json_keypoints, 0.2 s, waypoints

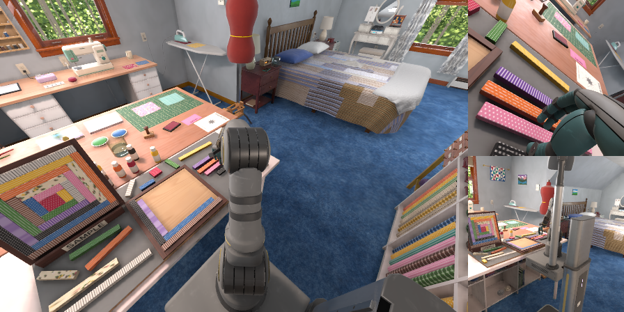R 455 -281 72, -8 3 -100, 95 -31 -9, 28, tips 13 19 104, 20 60 106, 6 59 105. Base. Camera -4 99 670, 49 -52 -70, -73 -69 0
{"arm": {"points": [465.3, -284.4, 191.2, 432.7, -273.4, 73.8, 478.0, -288.1, 69.6], "thumb": [12.6, 19.1, 104.2], "index": [19.8, 59.6, 105.6], "middle": [5.9, 59.5, 105.4]}, "base": [0.0, 0.0, 0.000]}

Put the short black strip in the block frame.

{"arm": {"points": [441.7, -333.7, 188.3, 414.3, -329.4, 69.2, 461.7, -335.2, 67.6], "thumb": [12.7, 18.9, 104.2], "index": [20.3, 59.1, 105.2], "middle": [5.8, 59.5, 105.4]}, "base": [-0.1, -0.2, 0.000]}
